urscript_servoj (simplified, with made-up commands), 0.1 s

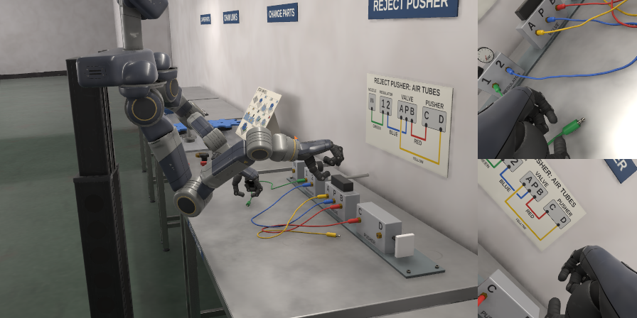R joints -7 26 37 104 33 -68 -53, 590 -281 228, 61 0 -79, 75 31 58, 14, tips 17 26 106, 17 67 107, 6 44 75, -10 40 66, -22 39 59. L joints 69 58 -129 120 8 -60 67, 368 136 23, 0 -1 -100, -97 24 0, 11, tips 17 -29 106, 17 -65 108, 6 -43 74, -10 -41 66, -21 -39 60. Torso joints 651. Base. Camera 293 -1635 631, 3 97 -25, 100 -4 -4
right: servoj([-0.1226, 0.4511, 0.6373, 1.8194, 0.5711, -1.1912, -0.9304])
right: rq_move(217)
right: set_thumb([0.017, 0.026, 0.106])
right: set_index([0.017, 0.067, 0.107])
right: set_middle([0.006, 0.044, 0.075])
right: set_ring([-0.010, 0.040, 0.066])
right: set_little([-0.022, 0.039, 0.059])
left: servoj([1.1960, 1.0199, -2.2501, 2.1009, 0.1387, -1.0396, 1.1717])
left: rq_move(227)
left: set_thumb([0.017, -0.029, 0.106])
left: set_index([0.017, -0.065, 0.108])
left: set_middle([0.006, -0.043, 0.074])
left: set_ring([-0.010, -0.041, 0.066])
left: set_little([-0.021, -0.039, 0.060])
set_torso([0.651])
set_base([0.000, 0.000, 0.0000])

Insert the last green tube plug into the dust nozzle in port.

right: set_index([0.017, 0.068, 0.107])
right: set_little([-0.021, 0.039, 0.060])
left: servoj([1.1909, 1.0110, -2.2497, 2.0927, 0.1334, -1.0409, 1.1741])
left: rq_move(226)
left: set_thumb([0.017, -0.028, 0.106])
left: set_middle([0.006, -0.044, 0.074])
